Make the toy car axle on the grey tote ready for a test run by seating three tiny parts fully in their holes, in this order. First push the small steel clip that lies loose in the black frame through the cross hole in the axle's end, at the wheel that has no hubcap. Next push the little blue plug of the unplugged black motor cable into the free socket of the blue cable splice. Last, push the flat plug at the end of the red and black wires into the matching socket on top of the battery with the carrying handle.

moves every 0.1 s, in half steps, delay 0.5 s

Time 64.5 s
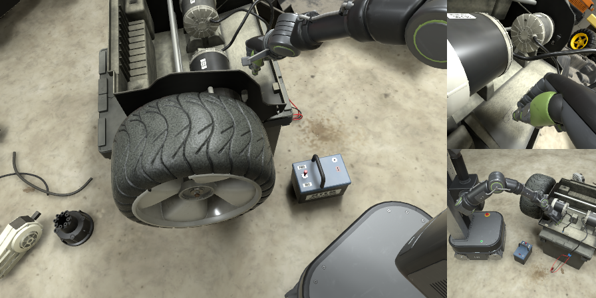C562 R507678398489599490468506594000t516546612i519564612m506550571r488546564l474544558e571589336

Rt505530485i504476492m500500497r500500498l500500498
Rt500499500i500502500m500500501r500499500l501500500
R498506501493508504500t500495502i500499500m500500501r500500501l500500501
R497518504487518509500i501497499l500500501
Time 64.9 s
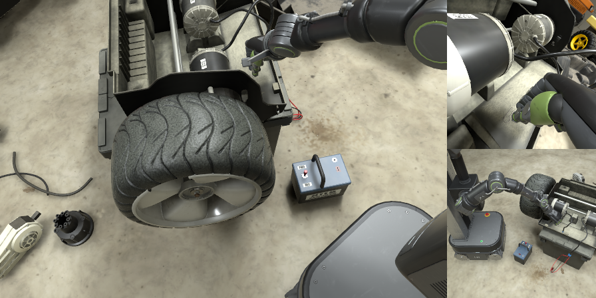C562 R507678398489599491467505594000t516544613i519564612m506550571r488546564l474544558e571589336

R498526505483526511500i500499500
R498526505481528512500i500498500
R499522503482524509500
R499518503486518507500i500497499
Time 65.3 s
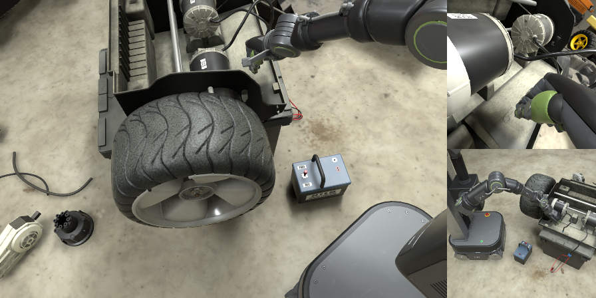C562 R507678398489599491468505594000t516549612i519562612m506550570r488546563l474544557e571589336

R498508501492512506500
Rt500501500
Ri500500501
Rt500499500
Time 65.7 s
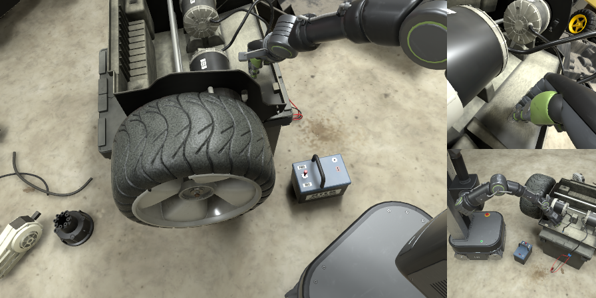C562 R506683399479596481483515597000t516545613i519560612m506550571r488546564l474544558e571594340

Ri500499500
Rt501503499i501497499
R499500498501502497500t503523490i503481492m500500498r500500498l500500499
R499502498t507538477i507468481m500500497l500500498
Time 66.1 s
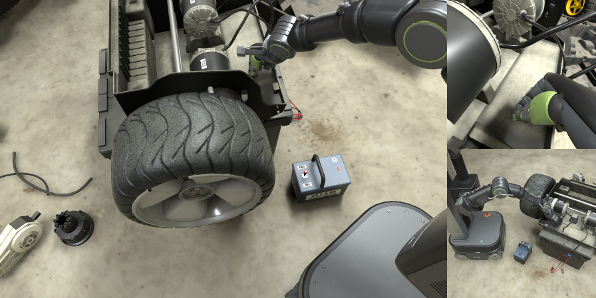C562 R506685399474594478489520597000t516545613i520559611m506550571r488546564l474544558e571595341

R499502498502504495500t507535478i506470482r500500498l501500498
R500502500502504495500t507525486i504478489m500500497r500500498l501500498
R499504498502504495500t507516492i503488494r500500498l501500498
R501504497503504496500t506505498i502498499m500500498r500500498
